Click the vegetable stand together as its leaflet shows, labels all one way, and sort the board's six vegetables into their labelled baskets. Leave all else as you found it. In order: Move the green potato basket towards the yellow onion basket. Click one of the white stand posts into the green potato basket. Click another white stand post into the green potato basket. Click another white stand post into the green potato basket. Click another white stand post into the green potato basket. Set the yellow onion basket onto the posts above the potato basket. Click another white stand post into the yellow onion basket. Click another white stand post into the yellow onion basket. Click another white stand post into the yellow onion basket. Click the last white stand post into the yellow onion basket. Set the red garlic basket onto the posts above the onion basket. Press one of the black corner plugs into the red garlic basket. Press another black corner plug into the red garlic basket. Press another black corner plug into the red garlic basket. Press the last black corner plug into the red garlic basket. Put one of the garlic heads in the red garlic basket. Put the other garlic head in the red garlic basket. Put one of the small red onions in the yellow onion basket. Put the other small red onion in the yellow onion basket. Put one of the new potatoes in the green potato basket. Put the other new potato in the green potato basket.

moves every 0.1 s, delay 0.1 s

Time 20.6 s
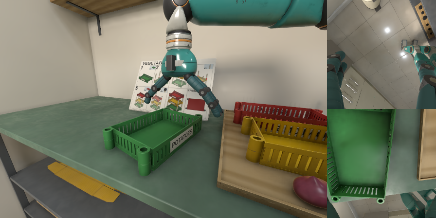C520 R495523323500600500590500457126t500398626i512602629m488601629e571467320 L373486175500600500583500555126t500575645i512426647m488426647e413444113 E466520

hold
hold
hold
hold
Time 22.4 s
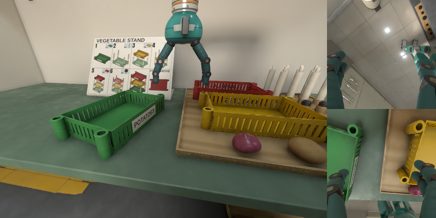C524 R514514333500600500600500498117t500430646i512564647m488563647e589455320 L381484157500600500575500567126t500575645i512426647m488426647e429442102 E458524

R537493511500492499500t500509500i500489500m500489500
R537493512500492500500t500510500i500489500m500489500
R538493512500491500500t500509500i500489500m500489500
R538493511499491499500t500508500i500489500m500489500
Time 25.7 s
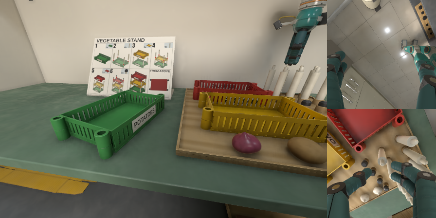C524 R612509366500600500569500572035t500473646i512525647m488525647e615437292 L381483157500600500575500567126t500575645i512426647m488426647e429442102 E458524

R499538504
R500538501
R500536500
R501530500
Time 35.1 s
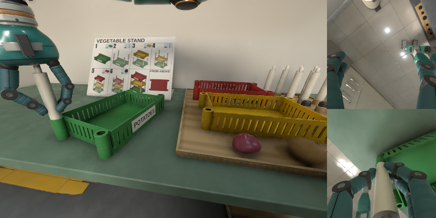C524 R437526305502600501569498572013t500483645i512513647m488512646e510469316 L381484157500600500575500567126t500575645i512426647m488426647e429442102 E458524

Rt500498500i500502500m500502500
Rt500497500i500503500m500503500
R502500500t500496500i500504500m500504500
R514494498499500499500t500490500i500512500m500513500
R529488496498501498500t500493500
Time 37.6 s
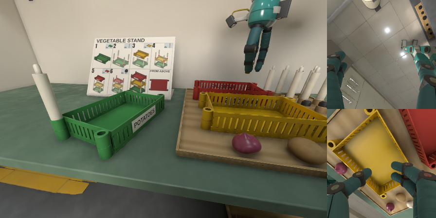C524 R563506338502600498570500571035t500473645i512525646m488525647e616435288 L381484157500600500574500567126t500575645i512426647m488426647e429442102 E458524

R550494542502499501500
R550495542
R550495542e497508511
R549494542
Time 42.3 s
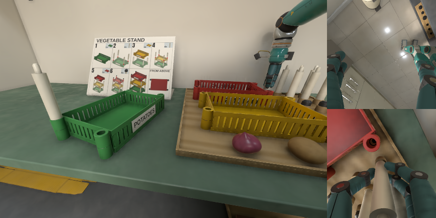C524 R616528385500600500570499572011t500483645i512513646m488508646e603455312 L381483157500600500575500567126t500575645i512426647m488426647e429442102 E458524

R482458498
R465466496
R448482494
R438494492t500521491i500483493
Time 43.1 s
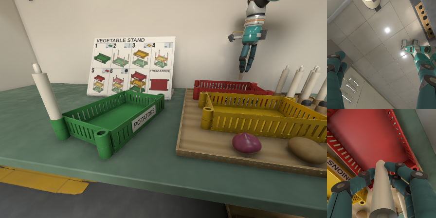C524 R570514378501600500570499572010t500483645i512513646m488507646e603448310 L381483157500600500575500567126t500575645i512426647m488426647e429442102 E458524

R435501493e481504515
R435500493
R436502492
R435501492500500501500
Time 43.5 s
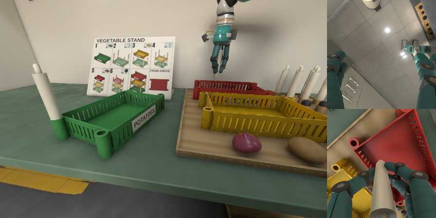C524 R541514375500600500570500572010t500483645i512513646m488507646e593451317 L381483157500600500575500567126t500575645i512426647m488426647e429442102 E458524

R435500492
R435501492
R435501492
R436501492
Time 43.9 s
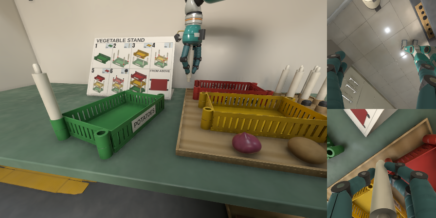C524 R516514371500600500570500572010t500483645i512513646m488507646e576456325 L381483157500600500575500567126t500575645i512426647m488426647e429442102 E458524

R436500492
R435500492
R435500492501500500500
R438501493
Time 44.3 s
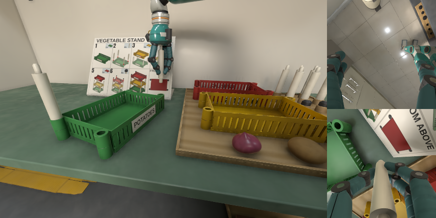C524 R488514367500600500570500572010t500483645i512513646m488507646e553459329 L381483157500600500575500567126t500575645i512426647m488426647e429442102 E458524

R441500493
R451500494
R464500495501500501500t500523489i500481491
R479500497
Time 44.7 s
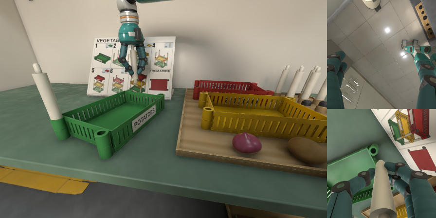C524 R467514364500600500570500572010t500483645i512513646m488507646e532460326 L381483157500600500575500567126t500575645i512426647m488426647e429442102 E458524

R492500499
hold
hold
R500500500
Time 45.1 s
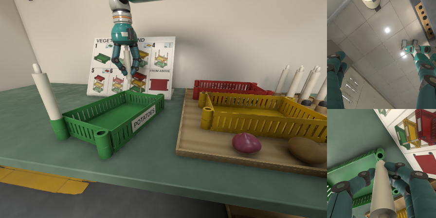C524 R465514364500600500570500572010t500483645i512513646m488507646e530460325 L381483157500600500575500567126t500575645i512426647m488426647e429442102 E458524

R498504501500500499500
R495512503500500498500
R494516503500500497500
R496514503
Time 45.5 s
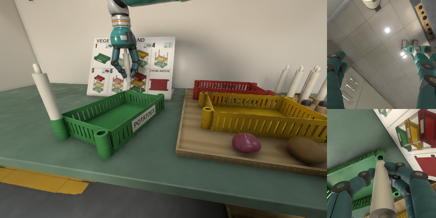C524 R463518365503600500570498572010t500483645i512513646m488507646e525463324 L381483157500600500574500567126t500575645i512426647m488426647e429442102 E458524

R498511501
R500511500
R500512500
R500513500
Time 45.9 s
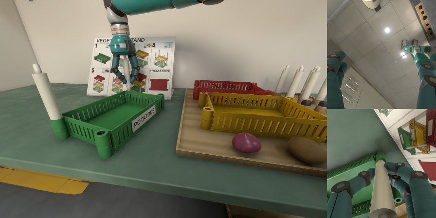C524 R463523365503600500570498572010t500483645i512513646m488507646e524465324 L381483157500600500575500567126t500575645i512426647m488426647e429442102 E458524

R500514500
R500514500
R500515500t500523489i500479490m500484492
Rt500525487i500478489m500482491
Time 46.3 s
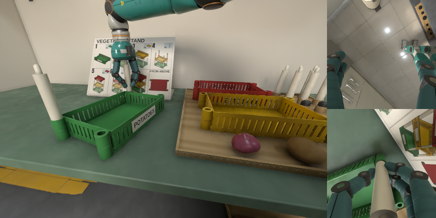C524 R463526366502600501570498571010t500484644i512513645m488507646e524467324 L381484157500600500574500567126t500575645i512426647m488426647e429442102 E458524

R500511500i500480491m500481490
R500506500t500525487
R500501501
R500497501
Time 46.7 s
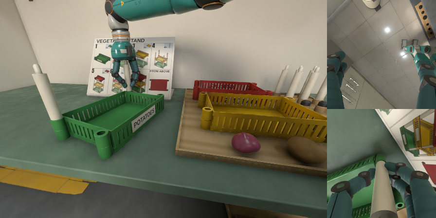C524 R463526365503600500570498572009t500484644i512513645m488507645e524466324 L381484158500600500575500567126t500575645i512426647m488426647e429442102 E458524

R500496500
R500496500
hold
hold
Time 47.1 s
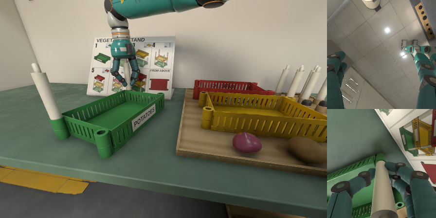C524 R463525365503600501570498572009t500484644i512514646m488507646e524466324 L381483157500600500574500567126t500575645i512426647m488426647e429442102 E458524

hold
R500502500t500513495i500489496m500490496
R500504500t500501500i500499500m500499500
Rt500499500i500501500m500501500
Rt500498500i500502500m500502500
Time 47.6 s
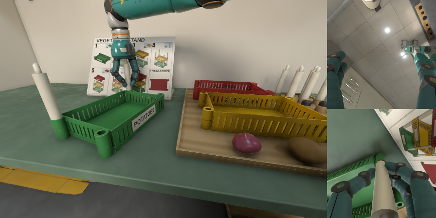C524 R463526365503600501570498572012t500482645i512515646m488508646e524466324 L381483157500600500575500567126t500575645i512426647m488426647e429442102 E458524

Rt500497499i500503499m500503499
R501500499t500492500i500508500m500513500
R506491492t500490501i500510500m500519500
R513481483t500494501i500507501m500515500e528484509
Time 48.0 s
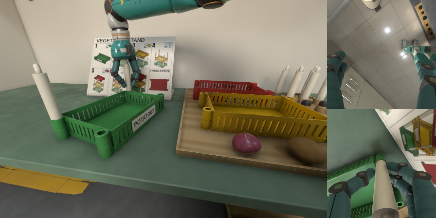C524 R464524364503600500570498572028t500475645i512522646m488519646e527465325 L381483157500600500575500567126t500575645i512426647m488426647e429442102 E458524

R520474473t500499500m500507500
R527473465499500501500t500501500
R530472461
R531471459499500501500
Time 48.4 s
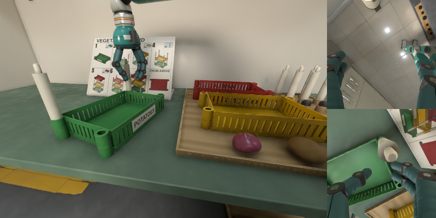C524 R475512350502600501570498572035t500474645i512525647m488526646e546457328 L381483157500600500575500567126t500575645i512426647m488426647e429442102 E458524

R531470458
R531470459
R529471461498501500500
R527474464
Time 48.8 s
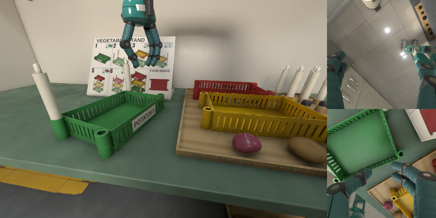C524 R487501335501600501570498572035t500474645i512525647m488526646e562450327 L381483157500600500574500567126t500575645i512426647m488426647e429442102 E458524

R522479470499500501500
R516484478
R509491488
hold
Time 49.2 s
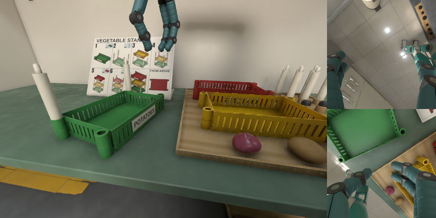C524 R495493323500600501570500572035t500474645i512525647m488526646e570446325 L381483157500600500575500567126t500575645i512426647m488426647e429442102 E458524

hold
hold
hold
B495496502
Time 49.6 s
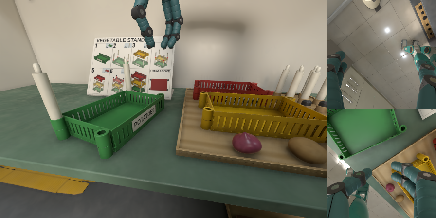C524 R496492323500600500570500572035t500474645i512525647m488526646e570446325 L381483157500600500575500567126t500575645i512426647m488426647e429442102 E458524

B485489507
B473481512
B463474516
B458470519
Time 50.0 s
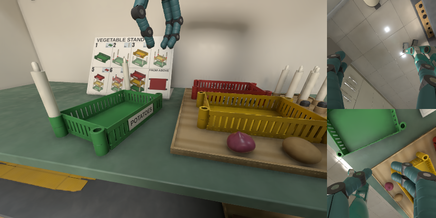C524 R496492323501600500570500572035t500474645i512525647m488526646e573446324 L381484158500600500575500567126t500575645i512426647m488426647e433441101 E458524

B456469520
B458470519
B463473517
B472479513
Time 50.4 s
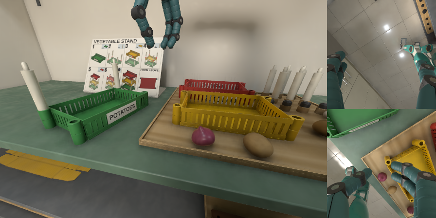C524 R496492323500600500570500572035t500474645i512525647m488526646e570446325 L381483157500600500574500567126t500575645i512426647m488426647e429442102 E458524

B482488508
hold
hold
hold
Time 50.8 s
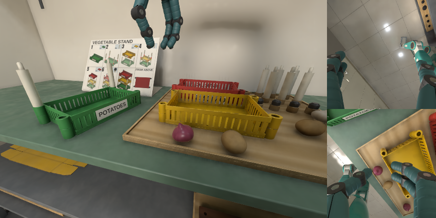C524 R496492323500600500570500572035t500474645i512525647m488526646e569446325 L381483157499600500574500567126t500575645i512426647m488426647e429442102 E458524

hold
hold
hold
hold
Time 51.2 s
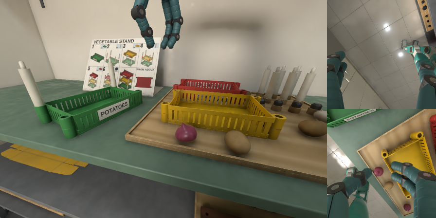C524 R496492323500600500570500572035t500474645i512525647m488526646e570446325 L381483157500600500575500567126t500575645i512426647m488426647e429442102 E458524

hold
hold
hold
R514501505
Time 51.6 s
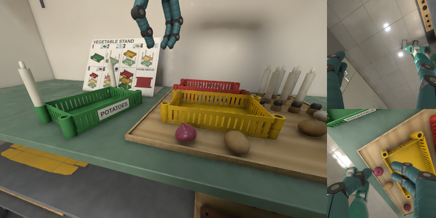C524 R496492323500600500570500572035t500474645i512525647m488526646e570446325 L381483157500600500575500567126t500575645i512426647m488426647e429442102 E458524

R528503510500501500500
R542505515
R550506518500501500500
R555506520
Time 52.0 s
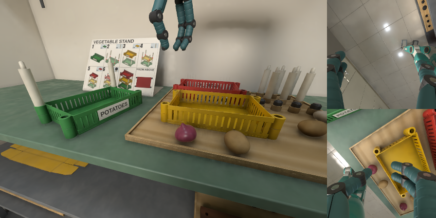C524 R512494329500600500571500571035t500474645i512525647m488526646e586446319 L381483157500600500575500567126t500575645i512426647m488426647e429442102 E458524

R555505520500502500500
R555505520
R556506520500501499500
R556506520500502499500
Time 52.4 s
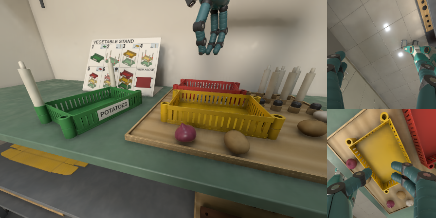C524 R533497337499600500572500569035t500474645i512525647m488526646e605443306 L381483157500600500575500567126t500575645i512426647m488426647e429442102 E458524

R556506520
R556506521500501500500
R556506520500501500500e517496477
R556505520500502499500
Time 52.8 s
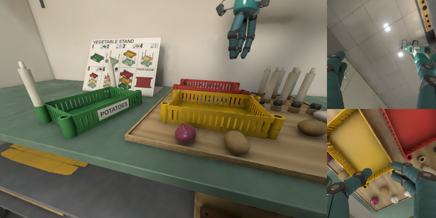C524 R561500347499600500574501567035t500474645i512525647m488526646e614440294 L381483157500600500575500567126t500575645i512426647m488426647e429442102 E458524

R555505520500502499500
R555507520
R555506520500501500500
R552505519500502500500
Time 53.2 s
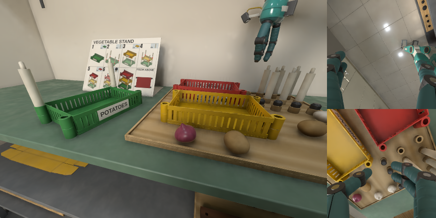C524 R582502355500600500575501566035t500474645i512525647m488526646e617438289 L381484157500600500575500567126t500575645i512426647m488426647e429442102 E458524

R546505517
R536504513
R525502509
R513501505500501499500
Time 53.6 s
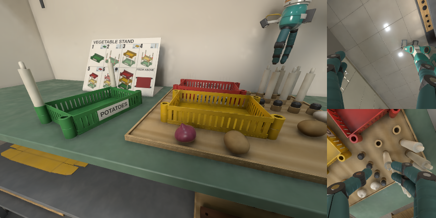C524 R600504362499600500576501565035t500474645i512525647m488526646e617439289 L381484157500600500575500567126t500575645i512426647m488426647e429442102 E458524

hold
hold
hold
R500516499501500499500e502504500
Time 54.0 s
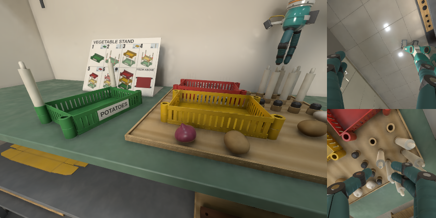C524 R602504363500600499577501564035t500474645i512525647m488526646e617439290 L381484157500600500575500567126t500575645i512426647m488426647e429442102 E458524

R499531499
R498536500501499500500
R500536500
R500536500
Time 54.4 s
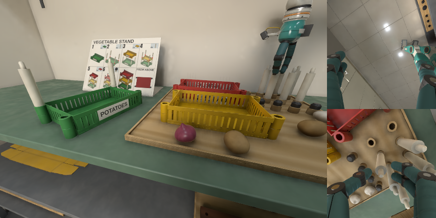C524 R602519363500600501576499565035t500474645i512525647m488526646e617440292 L381483157500600500575500567126t500575645i512426647m488426647e429442102 E458524

R500534500
R500528500
R500521500
R500511500
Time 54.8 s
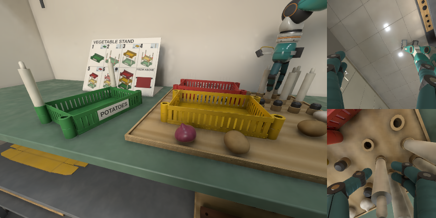C524 R602530363500600500576499564035t500474645i512525647m488526646e615442295 L381483157500600500575500567126t500575645i512426647m488426647e429442102 E458524

hold
hold
hold
Rt500504501i500495500m500496501
hold
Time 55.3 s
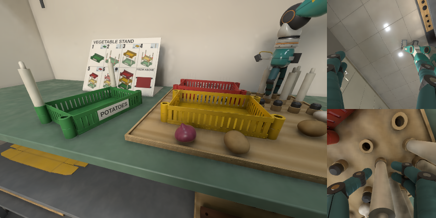C524 R602532363500600501576499564034t500474645i512525647m488525646e615442295 L381483157500600500574500567126t500575645i512426647m488426647e429442102 E458524

Rt500504500i500495500m500496500
Rt500506500i500495500m500494500
Rt500506500i500495500m500494500
Rt500505500i500495500m500495500
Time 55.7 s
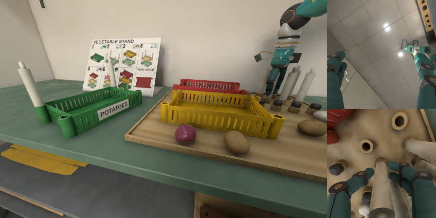C524 R602532363500600501576499564023t500480646i512519647m488520647e615442295 L381483157500600500575500567126t500575645i512426647m488426647e429442102 E458524

Rt500506500i500495500m500494500
Rt500503500i500495500m500494500
Rt500500499i500499500m500494500
Rt500503499i500498499m500499499
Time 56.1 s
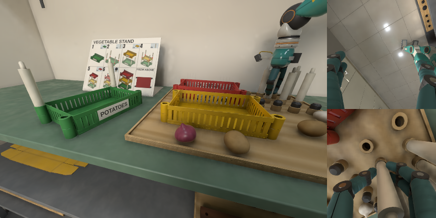C524 R601532363500600501576499564015t500483646i512516647m488514647e615442295 L381484157500600500575500567126t500575645i512426647m488426647e429442102 E458524

Rt500514494i500491496m500493496
Rt500524489i500483493m500485493
Rt500530484i500477489m500479490
Rt500528485
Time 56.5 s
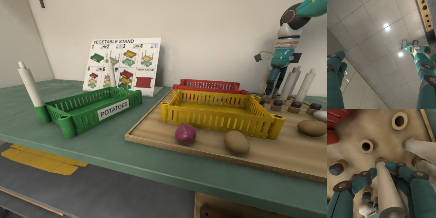C524 R601532363500600501576499564011t500486645i512515647m488513646e615442295 L381483157500600500575500567126t500575645i512426647m488426647e429442102 E458524

R501492500
R501476500i500476489
R495463498
R486457493
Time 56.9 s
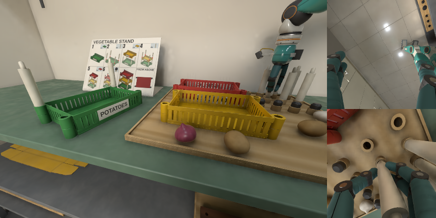C524 R601523363500600501576499564011t500486645i512515647m488513646e616440292 L381483157500600500575500567126t500575645i512426647m488426647e429442102 E458524

R472465484e507496486
R458481476e506498488
R449494471e503498493
R446499469e501498498
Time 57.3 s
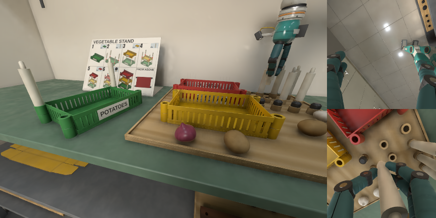C524 R585513353501600501576499565010t500486645i512515647m488513646e618438287 L381483157500600500575500567126t500575645i512426647m488426647e429442102 E458524

R445501468
R445501468
R446501469498500501500
R446501470496500501500
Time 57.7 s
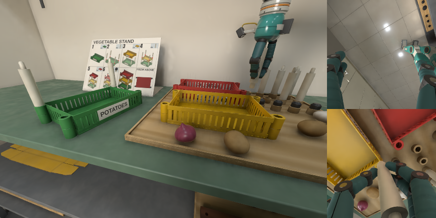C524 R561513339501600500576499565010t500486645i512515647m488513646e616439291 L381483157500600500575500567126t500575645i512426647m488426647e429442102 E458524

R446501469494501501500
R446501469494501501500
R444501471495500501500
R443501474495500500500
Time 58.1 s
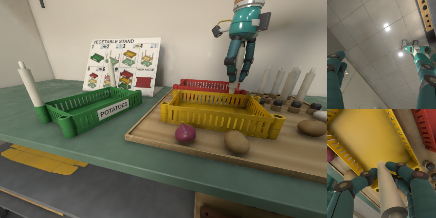C524 R537513325501600492577504564010t500486645i512515647m488513646e607443304 L381483157500600500575500567126t500575645i512426647m488426647e429442102 E458524

R442501478497500500500e458516539
R440501482501500501500e452513536
R439501486504500501500e446510532
R438501489505500501500
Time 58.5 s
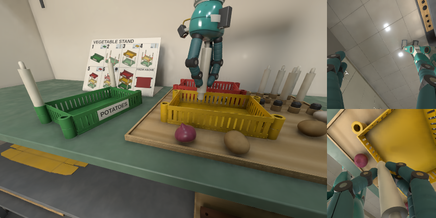C524 R515514317501600492576505564010t500486645i512515647m488513646e586449320 L381484157500600500575500567126t500575645i512426647m488426647e429442102 E458524

R438501491505500500500
R437501491505500500500
R437501492504500501500
R438501492503500501500
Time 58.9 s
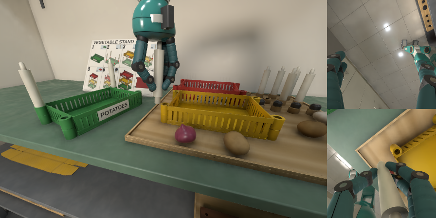C524 R484515312501600499577500564010t500486645i512515647m488513646e557455328 L381484157500600500575500567126t500575645i512426647m488426647e429442102 E458524

R438501492e437503498
R438500492
R440500492
R443500493t500526486
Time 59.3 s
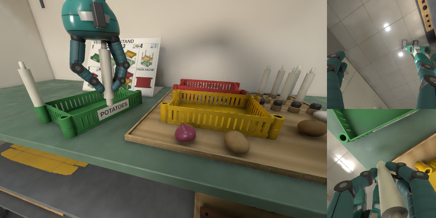C524 R460514309501600500577499564010t500486645i512515647m488513646e530456325 L381483158500600500575500567126t500575645i512426647m488426647e429442102 E458524

R452501494
R463500495
R477500498
R491500500
